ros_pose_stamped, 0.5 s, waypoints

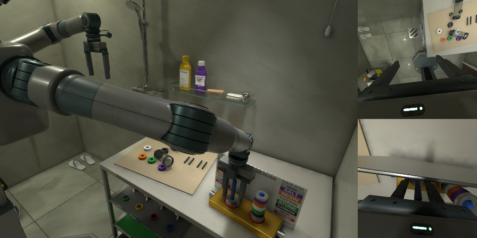R 471 -687 59, 0 0 -100, -12 -99 0, 55. L 490 103 445, 0 0 -100, 0 -100 0, 128. Base. Camera -158 -860 678, 75 52 -41, 57 -82 1
right_pose: {position: {x: 0.4711, y: -0.6869, z: 0.0588}, orientation: {x: 0.998, y: -0.059, z: 0.000, w: 0.001}}
right_gripper: {position: 0.0547}
left_pose: {position: {x: 0.4899, y: 0.1029, z: 0.4455}, orientation: {x: -1.000, y: 0.000, z: 0.001, w: 0.001}}
left_gripper: {position: 0.1280}
base: {forward: 0.0000, left: 0.0000, turn_left: 0.000}

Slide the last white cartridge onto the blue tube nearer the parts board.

right_pose: {position: {x: 0.4723, y: -0.6796, z: 0.1533}, orientation: {x: 0.998, y: -0.059, z: 0.000, w: 0.001}}
left_pose: {position: {x: 0.4900, y: 0.1027, z: 0.4455}, orientation: {x: -1.000, y: 0.000, z: 0.001, w: 0.000}}
base: {forward: 0.0001, left: 0.0000, turn_left: 0.000}
